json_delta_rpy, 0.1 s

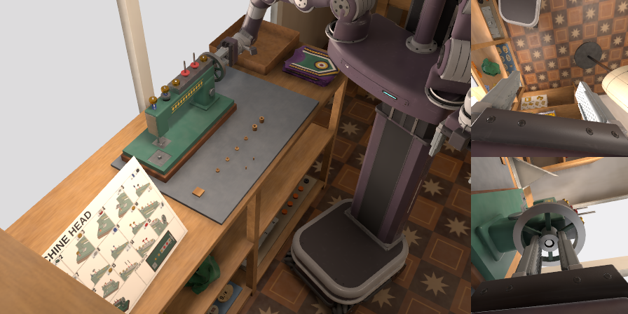R 321 -550 185, 95 32 0, 0 0 100, 29. L 294 358 432, 0 0 -100, 0 100 0, 94. Base. Camera 1114 640 1230, -41 -55 -73, -80 60 -1

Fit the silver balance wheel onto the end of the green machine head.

{"right": {"grip": 0.21}}
